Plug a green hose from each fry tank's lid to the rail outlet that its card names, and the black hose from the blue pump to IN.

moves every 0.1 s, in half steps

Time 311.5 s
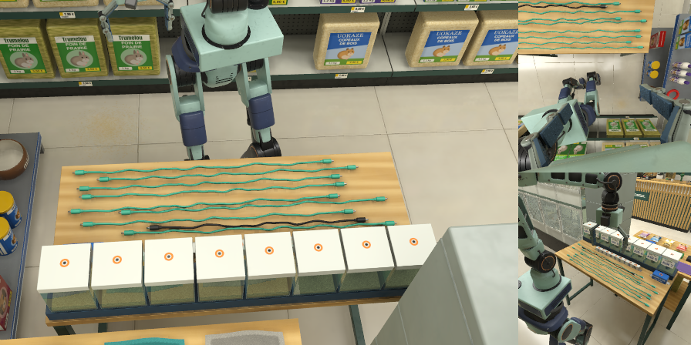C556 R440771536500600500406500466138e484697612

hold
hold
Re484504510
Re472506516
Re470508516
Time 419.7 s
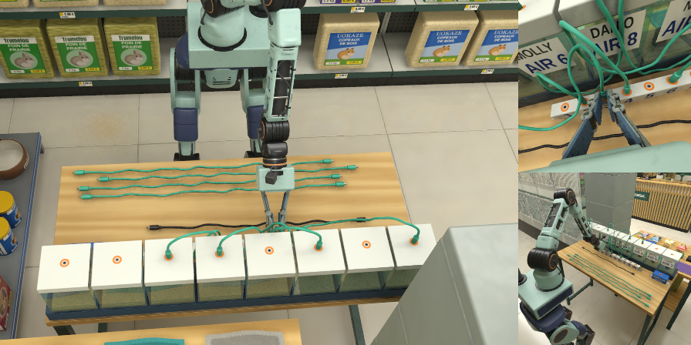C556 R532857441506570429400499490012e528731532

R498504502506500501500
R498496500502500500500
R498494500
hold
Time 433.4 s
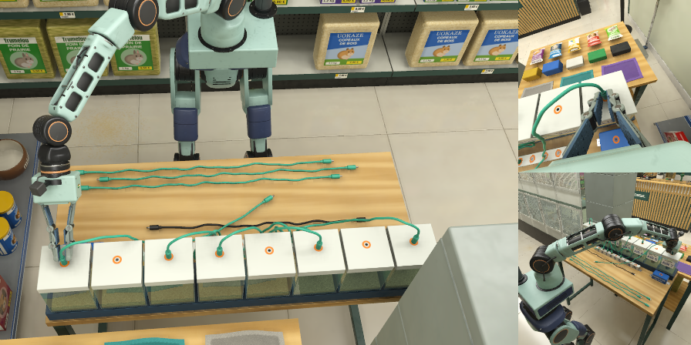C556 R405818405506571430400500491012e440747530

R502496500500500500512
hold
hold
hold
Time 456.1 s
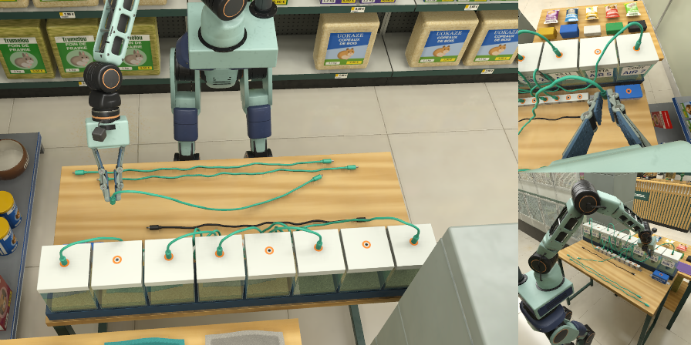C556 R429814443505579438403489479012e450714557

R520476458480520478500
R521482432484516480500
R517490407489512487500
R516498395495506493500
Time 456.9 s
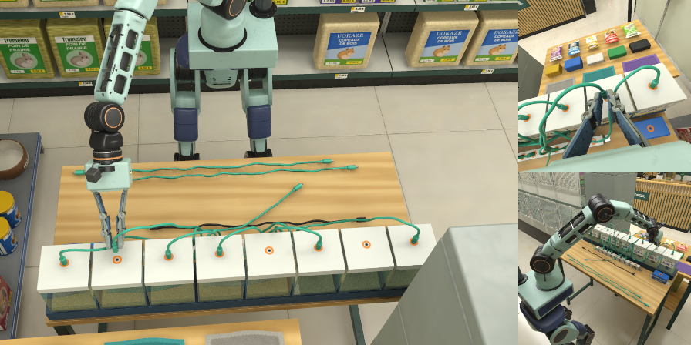C556 R435811409507571430400500490012e451727537

R502510484
R500508496
R500506498
R500504500
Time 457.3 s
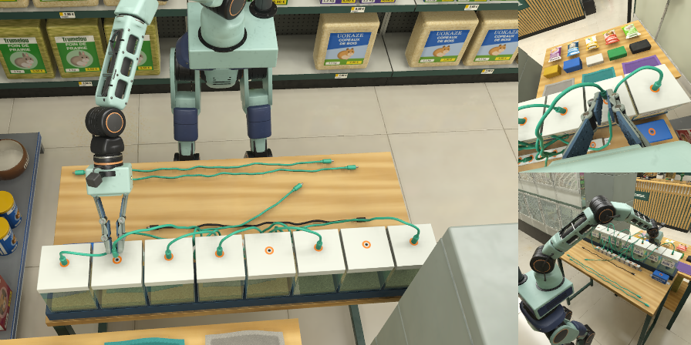C556 R435813407507571430400500491012e451729535

hold
hold
hold
R500512500
R500522500
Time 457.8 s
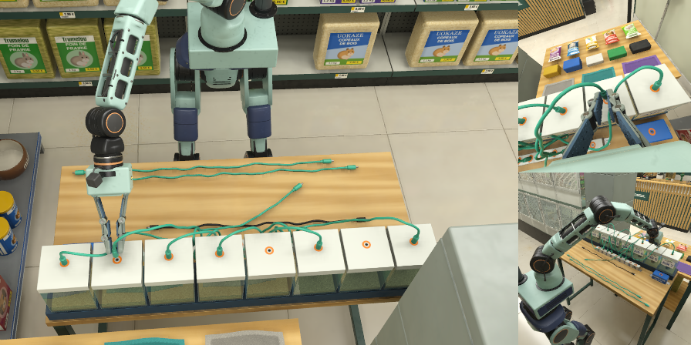C556 R435814408506571430400500491012e451730535

R500522500
R500518502
R500522502502500500500
R500532502506500499500
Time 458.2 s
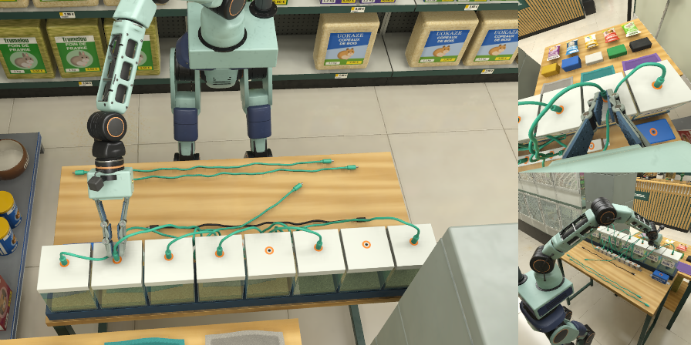C556 R435817408506570429400500491012e450731534

R500544504510500499500
R500556504510500499500
R499564506512500499500
R499568506514500497500
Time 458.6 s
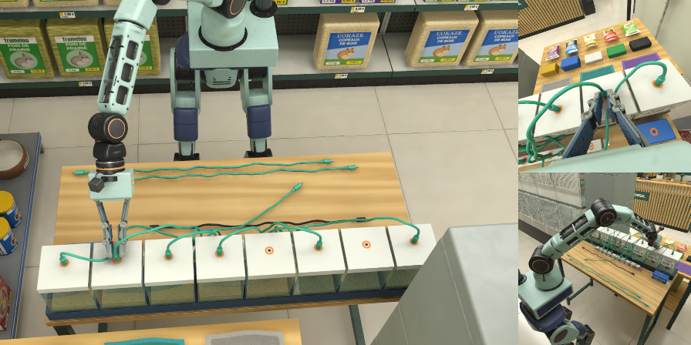C556 R435818408506570429400500491012e450732533

R499564506
R499560506
R500542504510498497500
R500522504506498497500
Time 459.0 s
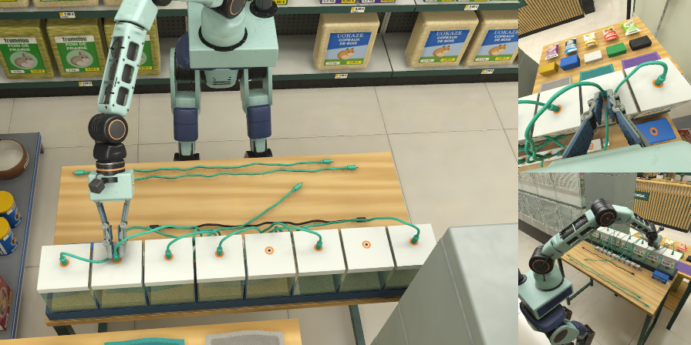C556 R435819408506571430400499491012e450732533

R500508502502500498500
R500500502500500498500
R500498500
hold
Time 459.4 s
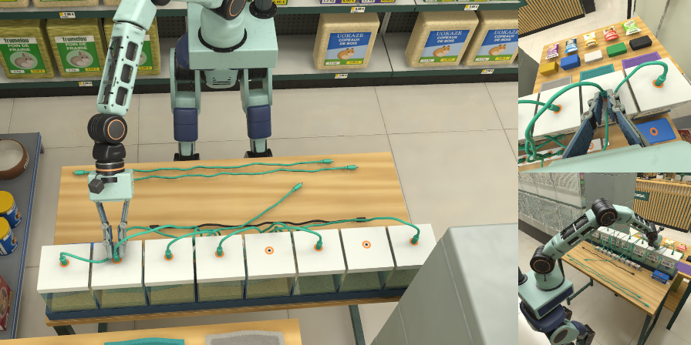C556 R435819408506571430400500491012e450732534

hold
R500498502498500498512
hold
hold
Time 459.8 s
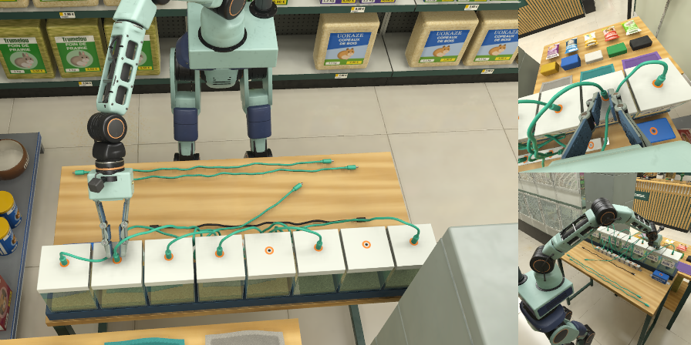C556 R435818408507571430400500491023e450731534

R498502498
R499494506500500500500
R498480520
R496458538
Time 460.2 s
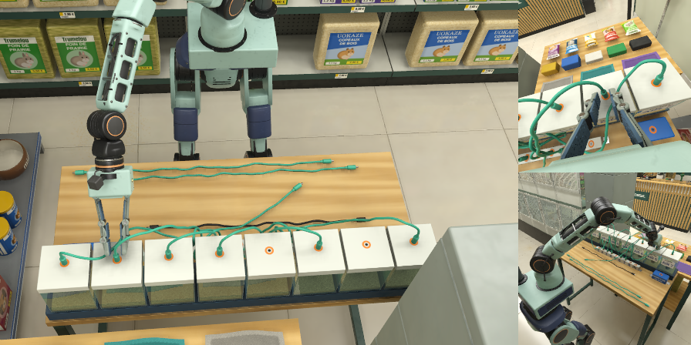C556 R435816410507571430400500491024e449729536

R495436558
R491424569
R491418573
R497420576
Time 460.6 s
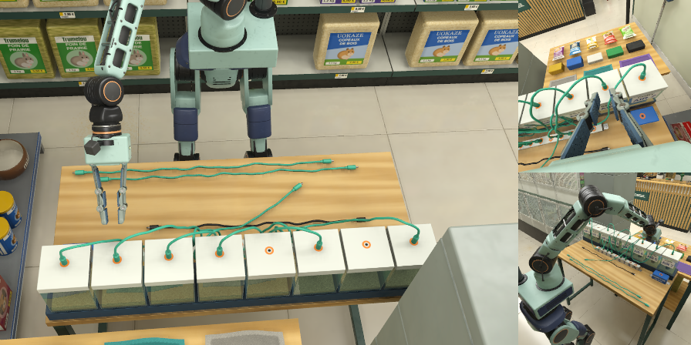C556 R433801424506571429400500491024e451717550

R503422579504502498500
R522448568513506493500
R547484555523510488500
R566514540531514487500
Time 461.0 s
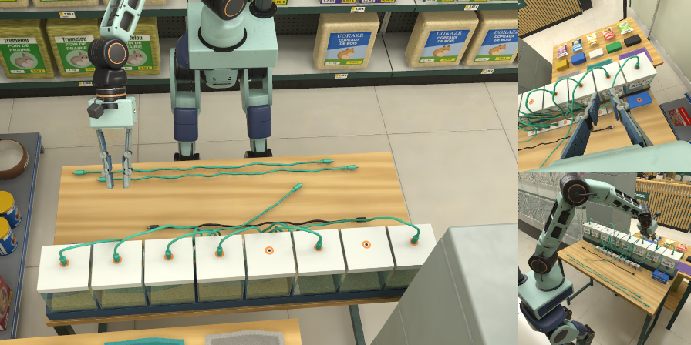C556 R436790437506574433400503494024e461707561

R571526535533516487500
R571528535534518485500
R567528532534518485500
R567528532533516487500
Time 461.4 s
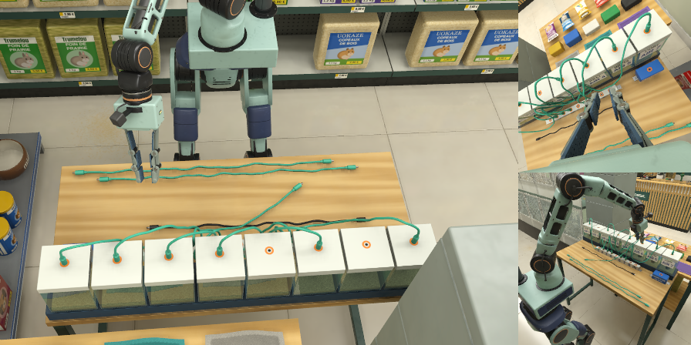C556 R453796446508589454402515511024e471705558

R569530533533516487500
R569530533532516485500
R569528533532516485500
R569530533531516487500
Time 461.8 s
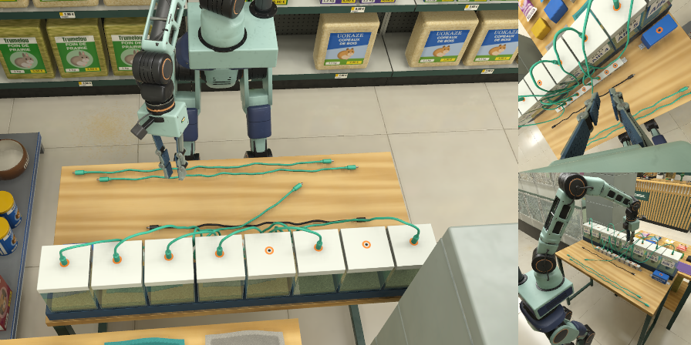C556 R468802453513596475406520528024e475707552

R569528531531516487500
R571530533532516485500
R569530533532516485500
R571534533532516485500
